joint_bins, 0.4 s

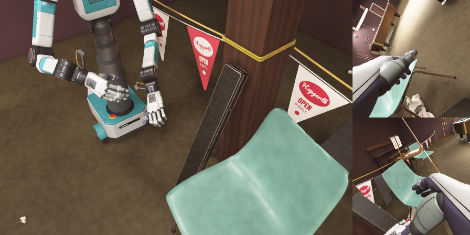R joints 21 29 -6 100 73 -55 29, 578 -149 870, 6 87 -48, 100 -5 3, 93, tips 15 -10 122, 21 103 119, 4 105 123, -13 105 119, -28 101 98. L joints 30 3 -39 67 -1 -42 -3, 602 -10 606, 28 22 -93, -77 64 -8, 0, tips 65 -96 80, 24 -89 110, 5 -93 116, -14 -87 111, -33 -77 96. Torso joints 344. Camera 1444 -438 1583, -59 37 -72, 55 83 -3

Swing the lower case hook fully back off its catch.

128 128 128 128 128 128 128 255 128 128 128 128 128 128 128 128 128 128 128 128 128 128 128 152 122 117 103 81 92 141 0 128 128 128 128 128 128 128 128 128 128 128 128 128 128 128 128
